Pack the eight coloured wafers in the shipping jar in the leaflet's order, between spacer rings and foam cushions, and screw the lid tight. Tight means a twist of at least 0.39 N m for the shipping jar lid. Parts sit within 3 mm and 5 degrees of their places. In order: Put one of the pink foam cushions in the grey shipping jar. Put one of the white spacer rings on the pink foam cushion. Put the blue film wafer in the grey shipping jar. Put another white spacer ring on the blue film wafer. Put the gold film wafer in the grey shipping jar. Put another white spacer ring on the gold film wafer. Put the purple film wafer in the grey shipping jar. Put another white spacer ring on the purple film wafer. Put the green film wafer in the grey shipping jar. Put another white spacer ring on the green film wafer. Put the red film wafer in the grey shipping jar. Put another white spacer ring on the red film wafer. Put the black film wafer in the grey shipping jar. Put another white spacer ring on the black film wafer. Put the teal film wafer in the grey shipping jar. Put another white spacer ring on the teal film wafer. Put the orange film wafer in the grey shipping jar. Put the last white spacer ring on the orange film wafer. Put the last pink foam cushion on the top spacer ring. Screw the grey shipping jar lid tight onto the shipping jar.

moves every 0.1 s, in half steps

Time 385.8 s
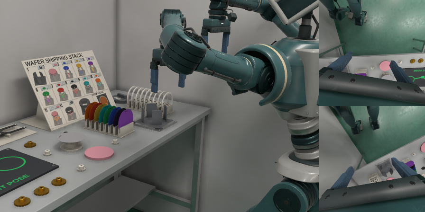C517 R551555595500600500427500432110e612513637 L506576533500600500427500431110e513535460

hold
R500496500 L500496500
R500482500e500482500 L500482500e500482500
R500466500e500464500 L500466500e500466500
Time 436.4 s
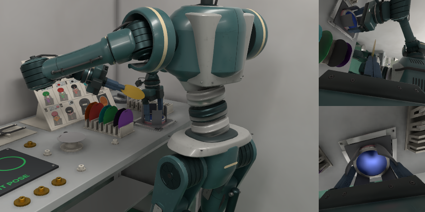C517 R495630623509599494551500586098e563569646 L465592587592537514539411477000e413561505

hold
hold
R500492500
R500476500
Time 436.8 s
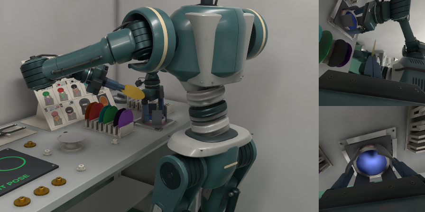C517 R495630623509599494551500586110e563569646 L465592587592537514539411477000e413561505

R500452500
R500428500
R500410502502500504500 L502500502498500498500
R498400502504500506500 L504502506496500492500
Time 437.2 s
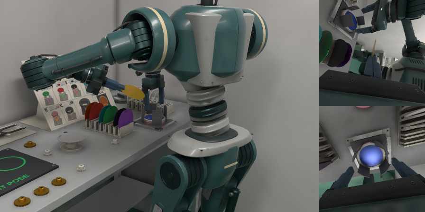C517 R495618623509599495551500586110e563563648 L465592587592537514539411477000e413561505

R498400502504500508500 L507504512491502486500
R498400502507500510500e499440518 L509506518487502479500
R500412502506500508500e499434518 L511506519484500473500
R500436500504500506500e501452512 L513508521482500469500
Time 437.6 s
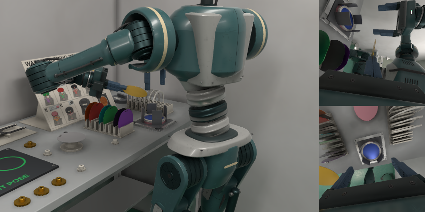C517 R495594623501600500551500586110e563551652 L467593591597523511525404485000e415566511

R500466500 L513508525482500469500
R498486500 L516508533482500469500
L525506547485500475500
L538502566491500484500
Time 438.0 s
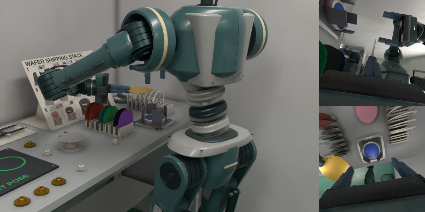C517 R495590623500600500551500586110e563549653 L471594598600503509503400498000e420573521

L549500581496500492500
L553500587
L549500583
L542500572
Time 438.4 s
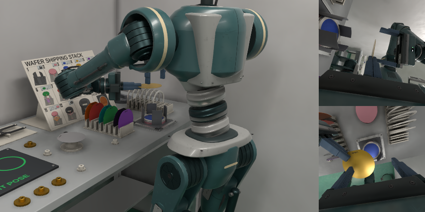C517 R495590623500600500551500586110e563549653 L482595616600499509499400500000e429576538

L531500552
L518500529
L505500512
R500500500 L500500502
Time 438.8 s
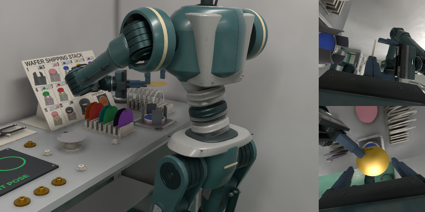C517 R495590623500600500551500586110e563549653 L486595623600500509500400500000e434575546

hold
hold
hold
R500508502 L500500500
R500514504
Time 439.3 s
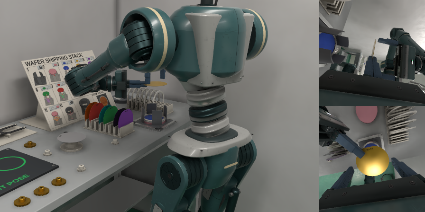C517 R495590623500600500551500586110e563549653 L486595623600500509500400500000e434575546

R500518504
R500516502
R500510500
hold
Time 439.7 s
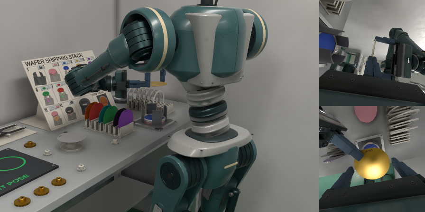C517 R495593624500600500551500586110e563550652 L486595623600500509500400500000e434575546

hold
R500500500500500500487
hold
hold
hold
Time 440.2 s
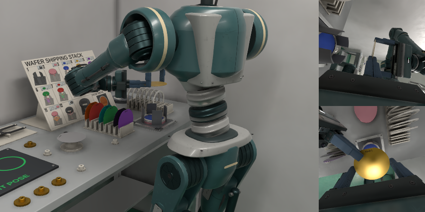C517 R495593624500600500551500586099e564550652 L486595623600500509500400500000e434575546

hold
hold
R500500498500500500497 L500500500500500500512
hold
R500500500
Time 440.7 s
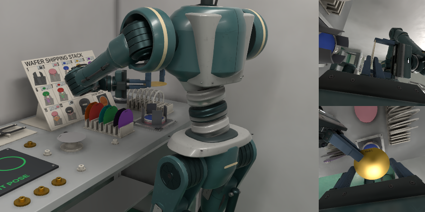C517 R495593624500600500551500586099e563550652 L486595623600500509500400500012e434575546

hold
L494500500
L482500499
L462500496
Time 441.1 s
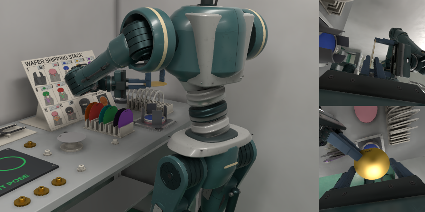C517 R495593624500600500551500586099e563550652 L484595623600500509500400500012e434575546

L438500494
R500510500 L430500494
R500530498500500502500 L434500496
R500558498500500504500 L454500497
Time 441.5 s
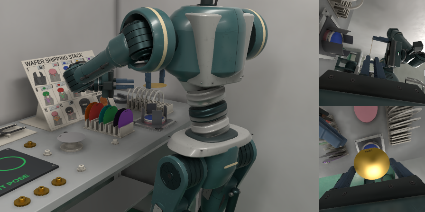C517 R495596624500600500551500586099e564552652 L471595622600500509500400500012e433572547

R500586496502500506500 L476500497
R500592496502500506500 L490502499
R502576498
R502548500
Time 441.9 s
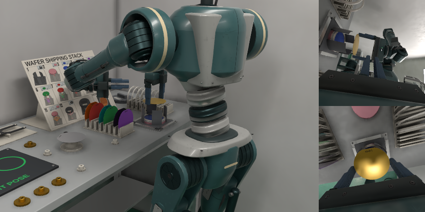C517 R495614623497600501551501586099e567560650 L467595621600500509500400500012e433571548

R500524500
R498508500500500502500
hold
hold
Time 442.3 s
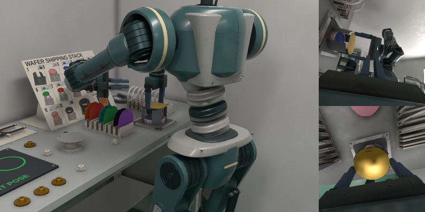C517 R495617623496600502551501586099e567561650 L467595621600500509500400500012e433571548

hold
R500502502502498500500
R498504502
R498508502502498500500
R500514500
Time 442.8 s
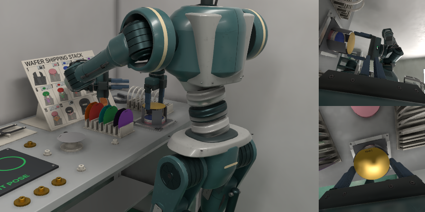C517 R495618624496600503550500587099e567561650 L467595621600500509500400500012e433571548

R500524500
R500532500
R500540500
R500544500
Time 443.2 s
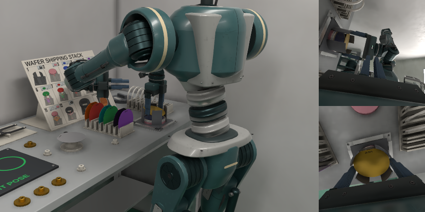C517 R495624624496600503550499587099e567564649 L467595621600500509500400500012e433571548

R500536500
R500520500
R500510500
R500504498
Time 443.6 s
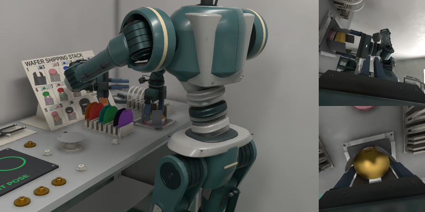C517 R495629624496600503550499587099e567566648 L467595621600500509500400500012e433571548

hold
hold
R500502498500500500511
hold
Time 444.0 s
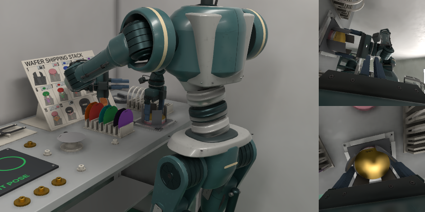C517 R495630624495600503550500587109e567566648 L467595621600500509500400500012e433571548

hold
hold
R500490500 L500500496502500504500
R500470500 L499500490504500508500
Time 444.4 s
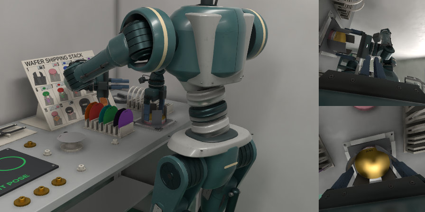C517 R495629624496600503550500587110e567566648 L467595621600501509501400499012e432571547

R500446502 L499502478509500516500
R500424502 L498502466513500523500e455482447
R501422512504500508500 L495502456518498529500
R502440532511500519500 L493502454520500531500
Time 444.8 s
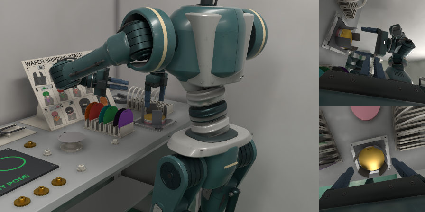C517 R495615625493600504550500587110e568560650 L467595615598515510516402490012e424568537

R505464548516500527500 L495502454520500533500
R505482554518500531500 L495500456520500533500
R505492556518500533500 L493502456518500533500
R505494556520500535500 L491502456518500531500
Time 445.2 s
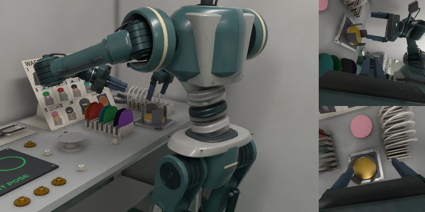C517 R496609637469593518550500587110e582557651 L465595604591540515542413475012e416563524

R507492556520500535500 L493502456520500531500
R507492554518500535500 L493502456520500531500
R505492556518500535500 L492502458518500531500
R505492558520502535500 L492504460518500531500
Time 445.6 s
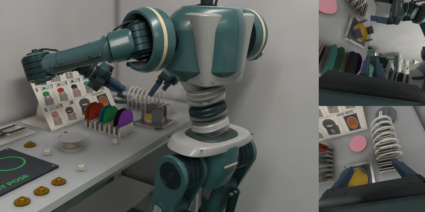C517 R497608649447579531550500587110e598556648 L464596595579557522561429464012e412557510

R505490556520502535500 L494510462518500533500
R507490556520500535500 L494512464518500533500
R507494552520500535500 L494514466518500531500
R507502546520500537500 L494516468518500531500
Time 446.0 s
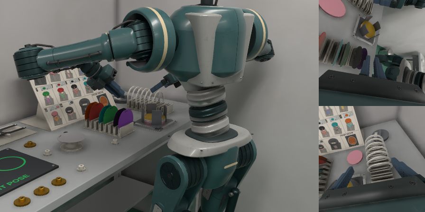C517 R499606661429557541550500586110e610556643 L462599587563571531576452456012e410553499

R504514536520500535500 L494520468520500531500
R501528526520500533500 L494520470520500531500
R499538516518500533500 L495522474518498529500
R498544506516500531500 L497520476516498527500
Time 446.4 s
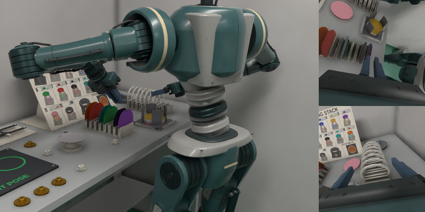C517 R500613666418533547550500587110e614566636 L461603581546579542584476452012e411550489

R498546502516500527500 L497520478516500527500
R500544500515502525500 L497520482513500525500e503490476
R502542500513502521500 L499524484513500523500
R502534498511500517500 L504526496511500517500
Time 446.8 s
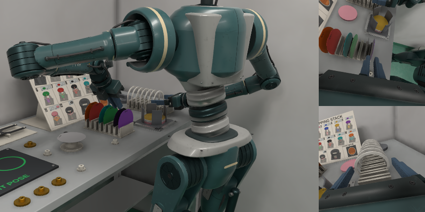C517 R500623666415515550551500586110e614582624 L461608578531581550587497450012e412549484

R500518498 L509534510507500510500
R498506498502500506500 L513538521
L513540523
L511532519
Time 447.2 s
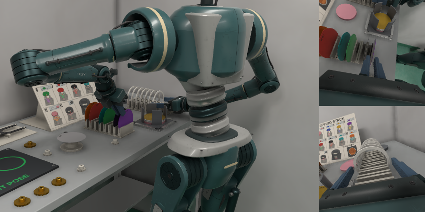C517 R500625665414511550550501586110e612585622 L463615581529581551587500450012e412554489

L507520512
L502510506
hold
L500500500
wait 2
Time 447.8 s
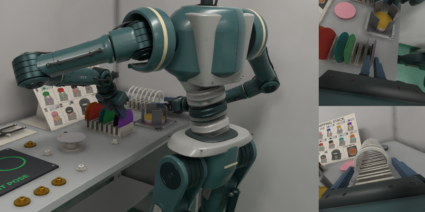C517 R500625665414511550550500586110e612585622 L464618583529581551587500450012e412556491

hold
R500500500500500500485 L500500500500500500488
hold
hold
hold
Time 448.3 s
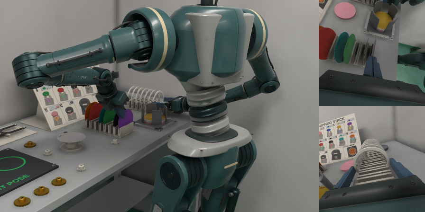C517 R500625665414511550550500586098e612585622 L464617583529581551587500450000e412556491

hold
hold
R500490500500500500496 L500490500
R500474500 L500476500
R500456500500500498500 L500454500
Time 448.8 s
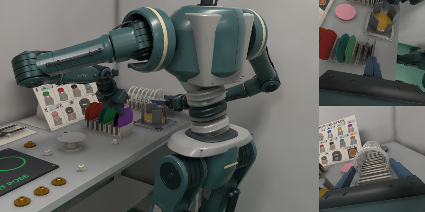C517 R500622665414511550551500586098e613584622 L464616583529581551586500450000e412555491

R500442496498500494500 L500436500
R497446490493500486500e514450535 L500426498498500498500
R495468480487500477500e503434554 L500422498496500494500
R497486476482500471500e493434556 L500428502493500490500
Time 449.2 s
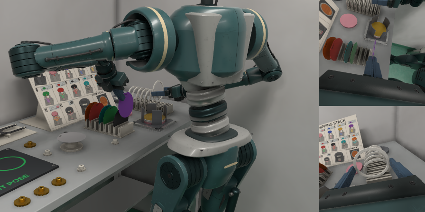C517 R499612663416521549551500586098e616574629 L464600583530581550587498450000e411549490

R499492474480500467500 L502452504489500481500
R498490472480500465500 L502474504484500473500
R498490470480500465500 L502490504482502469500
R498490468480500465500 L502496506482502467500
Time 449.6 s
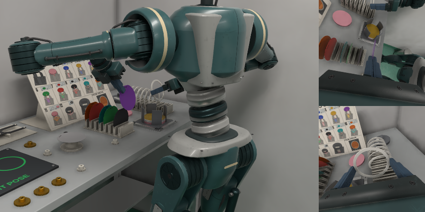C517 R498609656426550544551500586098e613564638 L464593584547578540584475451000e410547492

R498492468480498465500 L502500506480500467500e497502516
R496492466478498465500 L502500504480500469500
R496494466478500465500 L502498504482500469500
R498498464480500465500 L502498504482500469500
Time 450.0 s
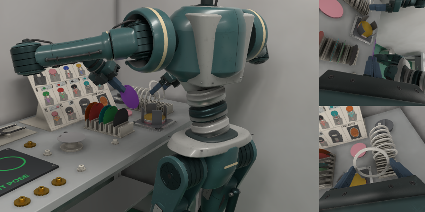C517 R498607650441573535551500586098e605559644 L465593585565570530575449457000e410549495

R498500462480500465500 L500498506482500469500
R498502462480500465500 L500498506482500469500
R498506462480500465500 L500498506482500469500
R498510462480500467500 L500498506482500469500
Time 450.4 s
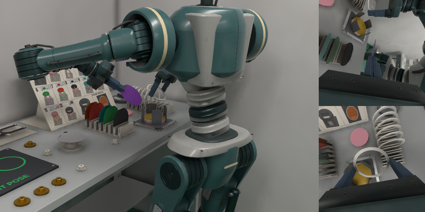C517 R497608641461589523551500586098e592559649 L465592586580556522560428465000e410553500

R496514460480500467500 L500498506482500469500
R496518458480500465500 L500496506482500469500
R496520458482502467500 L500496506484500473500
R495520456482502467500 L498498504487500479500
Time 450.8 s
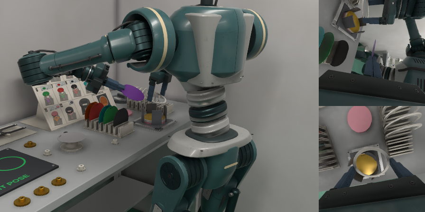C517 R496612632485598509551500586098e578561650 L465592587590540516543413475000e411558504

R495522456480500467500 L500500502491500486500
R496520460482500469500 L500500502
R496516466487500475500
R497510476491500482500
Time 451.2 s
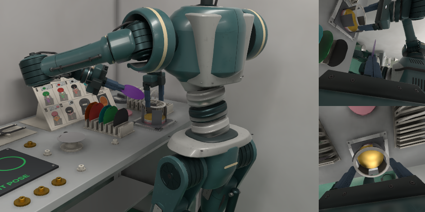C517 R495616624506600497551500586098e565563649 L465592587592537515539411477000e412559505

R499504488493500490500
R500502496
hold
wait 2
R502502500498500496500
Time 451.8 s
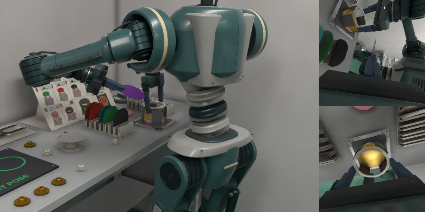C517 R495616623508600495551500586098e562564648 L465592587592537515540411477000e412559505

R502506500496502494500
R502510500
R500516500
R500524500
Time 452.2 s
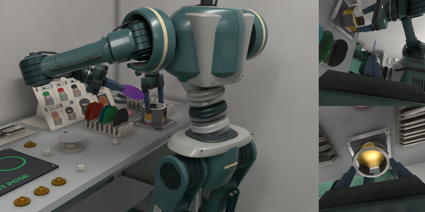C517 R495618623511599493552500585098e562565648 L465592587592537515540411477000e412559505

R500530498
R500540498
R500542500
R500534500
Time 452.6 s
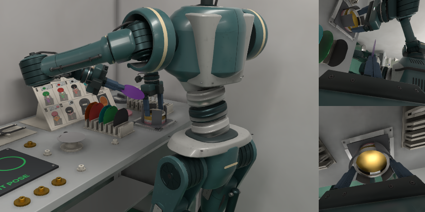C517 R495625623511599493552500585098e562568646 L465592587592537515540411477000e412559505

R500520500
R500510500
hold
hold
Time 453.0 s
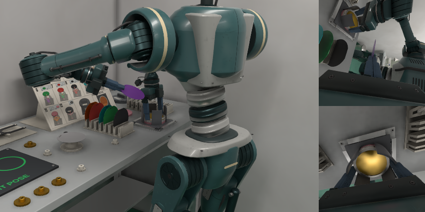C517 R495629623511599493552500585098e562569646 L465592587592537515540411477000e412559505

hold
R500500500500500500512
hold
hold
hold
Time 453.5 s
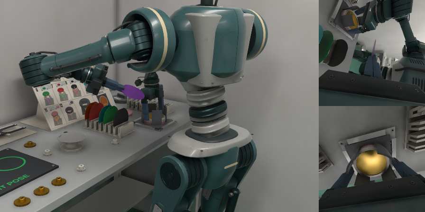C517 R495629623511599493552500585110e562569646 L465592587592537515540411477000e412559505

R500490500
R500476500
R500452502
R500430502
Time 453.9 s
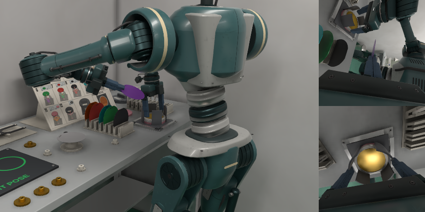C517 R495626623511599493552500585110e562567647 L465592587592537515540411477000e412559505

R500412500502498504500 L500500502498500496500
R498404500504498508500 L502500504496500492500
R498400502507500510500e501448518 L507504510491502486500
R498400502509500512500e503430522 L511506515487502479500
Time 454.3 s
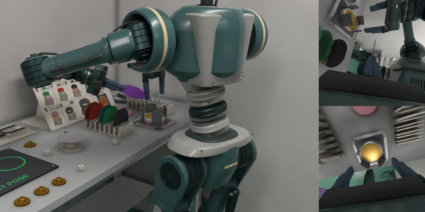C517 R495604623506600496551500586110e562558650 L466592588594532513535408480000e412560507

R498416502507498510500e503436518 L513508521484500473500
R498442502504500506500 L513506523482500469500
R498466502502500504500 L513506525482500469500
R500486500 L516506531482500469500
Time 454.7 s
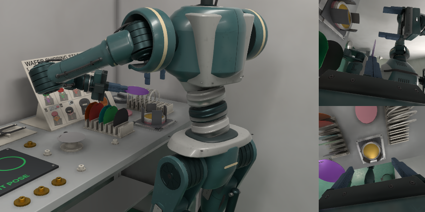C517 R495590624500600500551500586110e563549653 L468593593599513510514401492000e416567515

L525506547485500475500
L540504568489500485500
L549502581496500492500
L551500587
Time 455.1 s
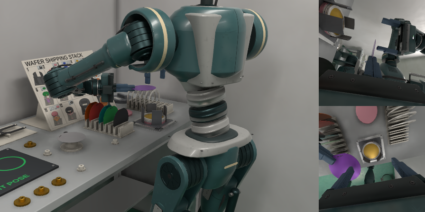C517 R495590624500600500551500586110e563549653 L476595606600500509500400500000e423573529

L549500581
L544500572
L531500554
L516500529
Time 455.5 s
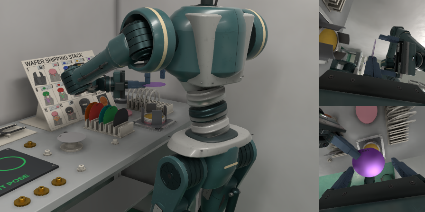C517 R495590624500600500551500586110e563549653 L485595621600500509500400500000e432574544

L507500512
hold
hold
hold
R500508498
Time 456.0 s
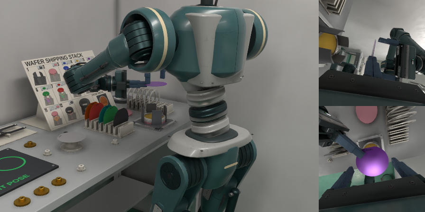C517 R495590624500600500551500586110e563549653 L486595623600500509500400500000e433574546

R498514498
R498518498
R500518498
R500512498
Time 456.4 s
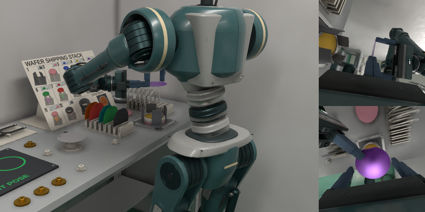C517 R494593623500600500551500586110e563550652 L486595623600500510500400500000e433574546

hold
hold
hold
R500500500500500500487
hold
